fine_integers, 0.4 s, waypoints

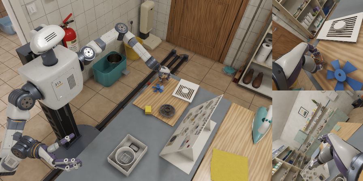R 520 -270 417, 53 84 13, 84 -54 2, 96, tips 15 -12 123, 21 106 124, 4 106 125, -13 107 122, -28 104 102. L 446 624 40, 3 4 -100, -55 -84 -5, 35, tips 15 -21 124, 24 -71 125, 6 -71 125, -10 -40 59, -21 -40 54. Base. Camera 922 -442 1156, -39 56 -74, 81 58 2
52037,-27035,41692,-14892,-8395,-17092,9600,1494,-1204,12306,2112,10567,12423,394,10634,12532,-1255,10670,12162,-2813,10438,10222,44614,62402,4028,-29648,8827,-285,3488,1509,-2136,12429,2355,-7119,12517,586,-7130,12508,-986,-4031,5903,-2147,-4023,5373,0,0,0

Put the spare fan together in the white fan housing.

51910,-27068,41679,-14885,-8391,-17102,9600,1492,-1200,12307,2112,10562,12425,393,10631,12533,-1256,10666,12164,-2813,10435,10223,45535,57711,9726,-29184,10212,-343,2015,1679,-4099,11964,2256,-6123,12308,548,-6240,12219,-984,-4179,5614,-2162,-4180,5097,2,83,2
